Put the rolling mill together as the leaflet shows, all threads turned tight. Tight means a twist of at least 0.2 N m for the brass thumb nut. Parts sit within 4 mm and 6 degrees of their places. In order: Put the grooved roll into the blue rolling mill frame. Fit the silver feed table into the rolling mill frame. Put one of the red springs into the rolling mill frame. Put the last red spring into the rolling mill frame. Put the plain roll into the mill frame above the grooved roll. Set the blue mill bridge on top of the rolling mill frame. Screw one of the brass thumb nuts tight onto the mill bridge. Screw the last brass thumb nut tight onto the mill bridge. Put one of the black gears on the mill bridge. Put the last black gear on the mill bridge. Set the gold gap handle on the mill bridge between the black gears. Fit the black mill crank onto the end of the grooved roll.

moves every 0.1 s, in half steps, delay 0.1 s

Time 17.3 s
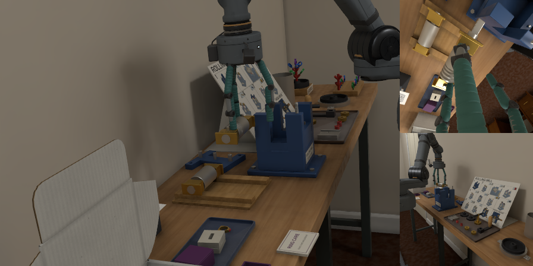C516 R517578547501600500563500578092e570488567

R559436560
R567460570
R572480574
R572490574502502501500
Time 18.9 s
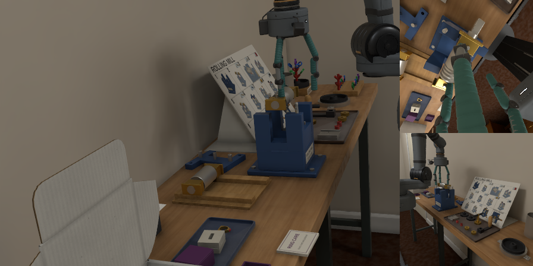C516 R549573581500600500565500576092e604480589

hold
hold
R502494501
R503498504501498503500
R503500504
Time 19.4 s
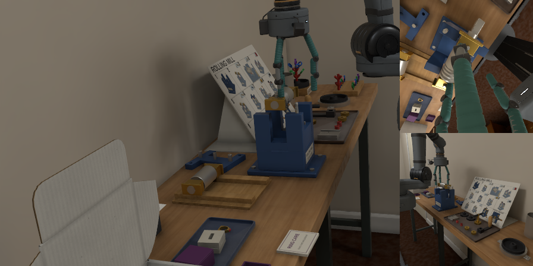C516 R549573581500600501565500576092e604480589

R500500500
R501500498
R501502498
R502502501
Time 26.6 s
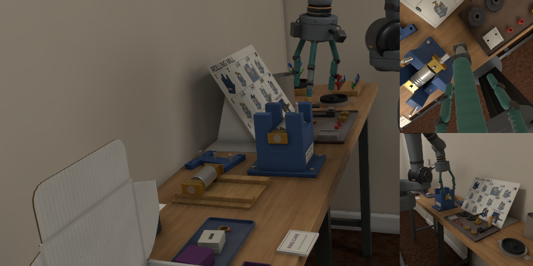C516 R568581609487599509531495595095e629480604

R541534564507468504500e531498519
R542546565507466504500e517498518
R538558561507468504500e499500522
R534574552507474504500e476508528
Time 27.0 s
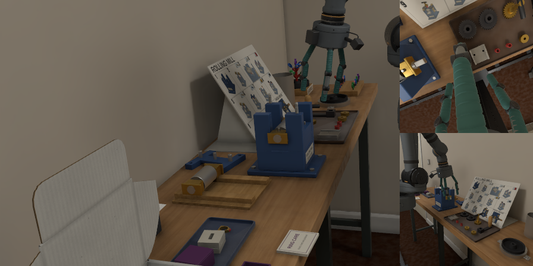C516 R577589623482598510506490599095e636480608

R524582540505482503500e456520531
R514582525504488502500e447534531
R507574513502494501500
R503556504
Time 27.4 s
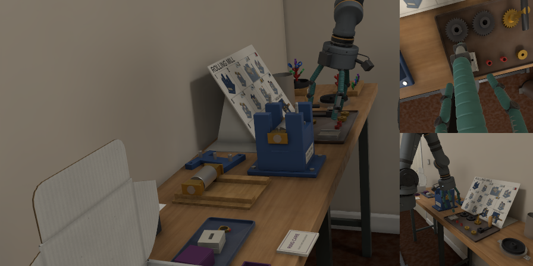C516 R583606632479597511490487599095e627484615

R503536499
R501516498
hold
hold
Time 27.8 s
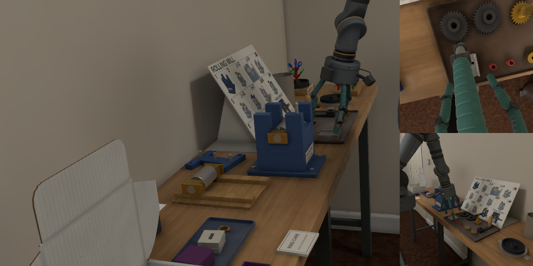C516 R583615632478597511490486599095e624490616

hold
R499506502497500501485
R496516503
R496522503497500501500
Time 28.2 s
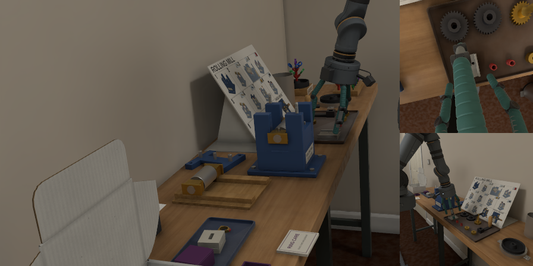C516 R583615632478597511490487599093e623490617

R500520500
R500514500
R500510500
R500506500
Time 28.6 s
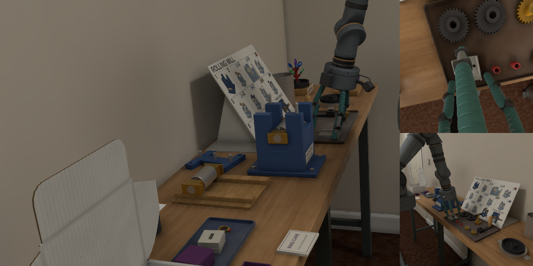C516 R583619633478597509490488599080e621494618

hold
hold
R500500500500500500460
R500500500500500500460
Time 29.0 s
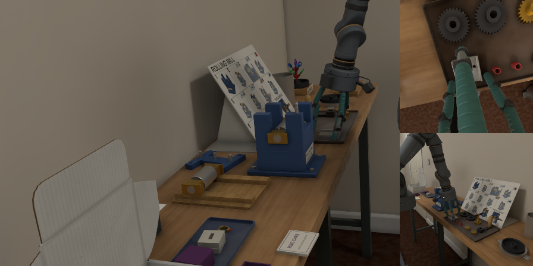C516 R583620633477597509490488599080e621495618

R500500500500500500460
R500500500500500500460
R500500500500500500460
R500500500500500500490
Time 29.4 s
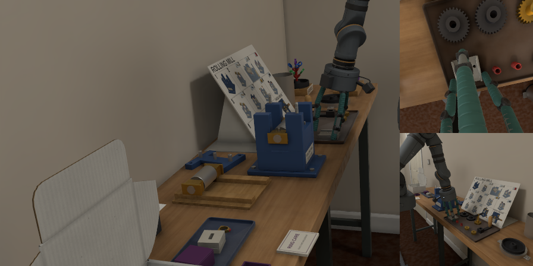C516 R583620633477597509490488599069e621495618

R500496500500500500490
R500482500500500500490
R499466502
R499456502
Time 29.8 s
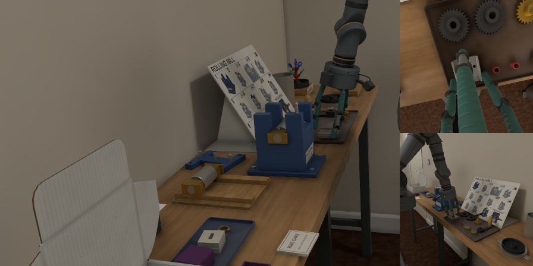C516 R583618633477597509490488599068e621493618

R500452500
R498452499
R498444495e555478477
R496422486e581482471
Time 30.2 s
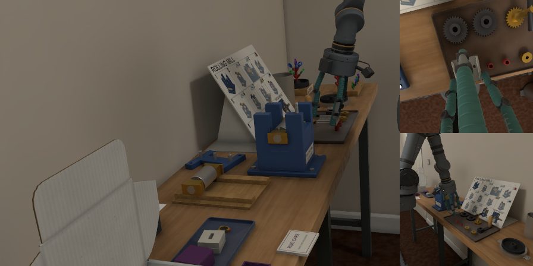C516 R583608633478597510490487599068e624484617

R487412473e579482467
R477418454
R467434435
R459446424
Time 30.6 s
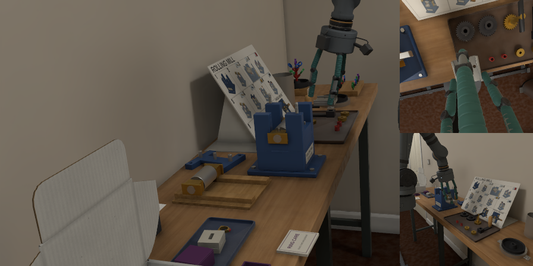C516 R579590625478597509490488599068e639481610

R459454419
R458456417
R459456415
R459458415
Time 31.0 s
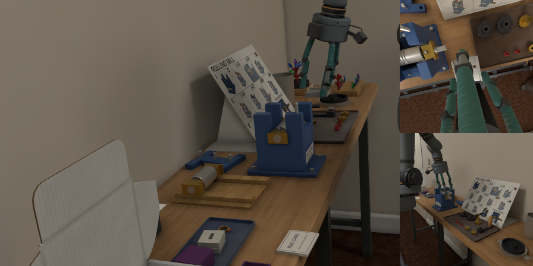C516 R570580607478597510490488599068e638480608

R458460417
R456464416
R458482417
R461514420
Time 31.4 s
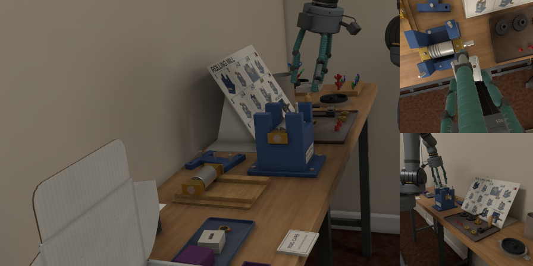C516 R561572589478597509490488599068e629480606

R469546434e444514457
R481566458
R496568482
R499554497499500502500
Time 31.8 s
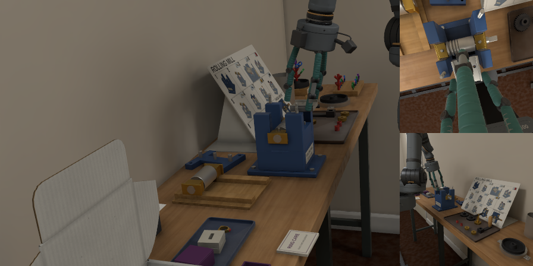C516 R555583577478597510490487599068e616483597

R499536502
R502516501
hold
hold
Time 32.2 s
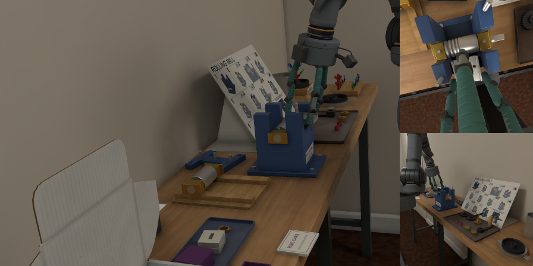C516 R555589577478597510490488599068e613484595

hold
R500500500
R502504501498498499500
R502506501497498501500
R502508501
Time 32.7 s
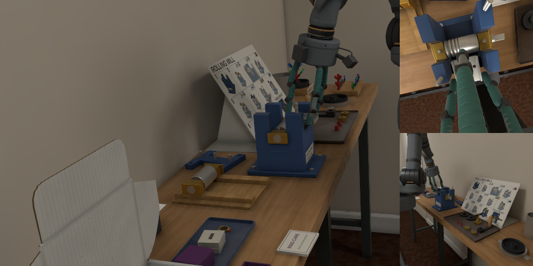C516 R555590576478597509489488599068e613484595

R502508501
R500508500
R500508500
R500508500
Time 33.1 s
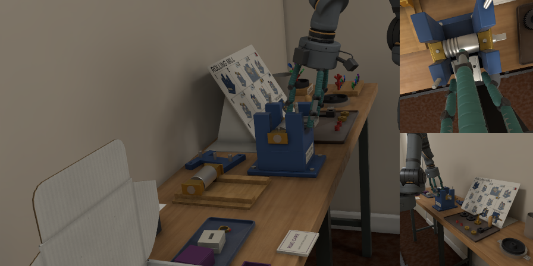C516 R556592577477597508489489599068e613485595

R500506500
R500498500
hold
hold
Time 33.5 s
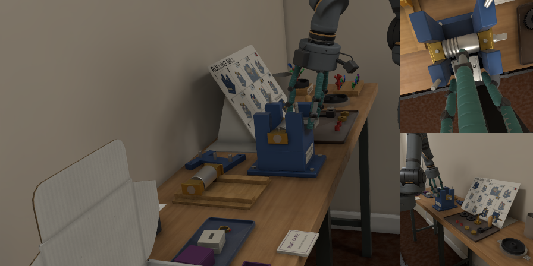C516 R556593577477597509489488599068e612485594

hold
hold
hold
R500500500500500500510
R501500498500500500505
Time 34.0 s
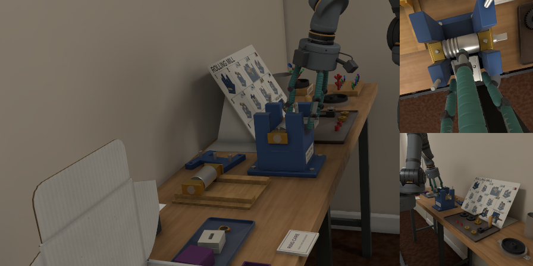C516 R556593577477597509489489599068e612485594

hold
R500500500
R500496500
R500484500
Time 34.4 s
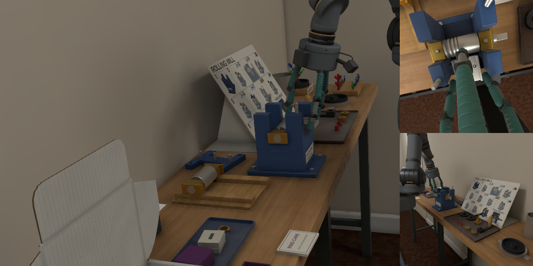C516 R556593577477597509489489599074e612485594

R500472500
R500460500
R500460500
R500476500
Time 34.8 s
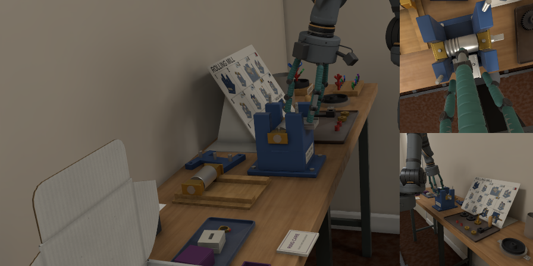C516 R556587577477597508489489599074e615483596

hold
hold
hold
R501484503500500500460
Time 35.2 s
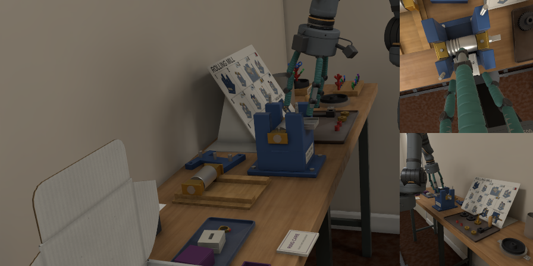C516 R556584577477597509489489599074e616483597

R503466506500500500460
R511452522499504497460
R520450540497508496460
R530476563498510495500
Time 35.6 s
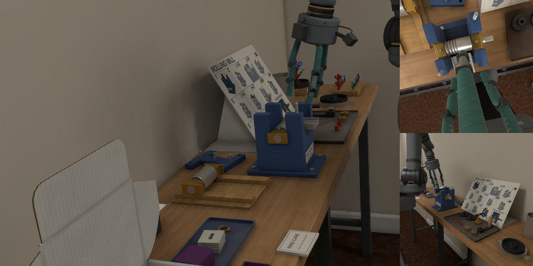C516 R557576580478597508491490599059e619481600

R539506580498512492500
R541526585495514493500
R541534585495514493500
R541536585498514492500
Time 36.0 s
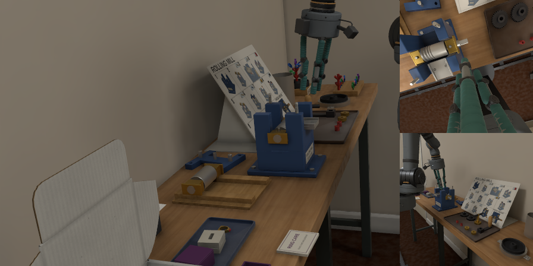C516 R566577597484598506500493600030e628480606

R541534585498514492500
R541534585498514492500
R542534583497512494500
R541536585497512494500
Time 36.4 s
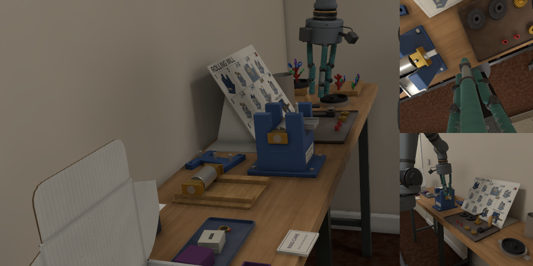C516 R575585615490599505510496599030e632481609

R541536585498514492500
R539536584498514492500
R540538582497514494500
R537548576498512495500
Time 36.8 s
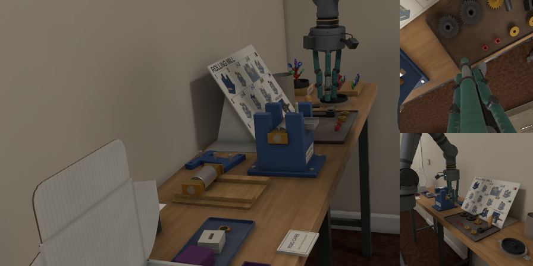C516 R583593634496600501519500598030e630482615

R532558567500510496500e476530546
R524568549500508496500e472534544
R515570531
R506556514501502498500
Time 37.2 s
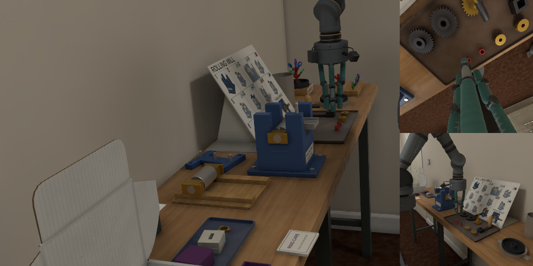C516 R590607647500600499526501596030e624488625

R500538504
R499518502
R500506500502500501500
hold
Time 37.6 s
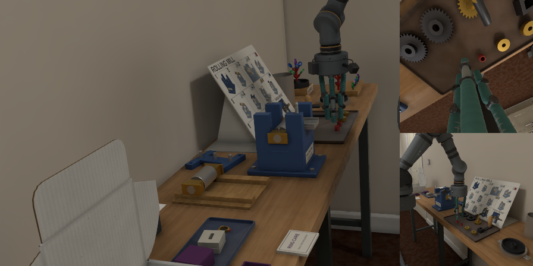C516 R590614648500600500527500596030e619493629

hold
R500506500
R500514500
R500520500
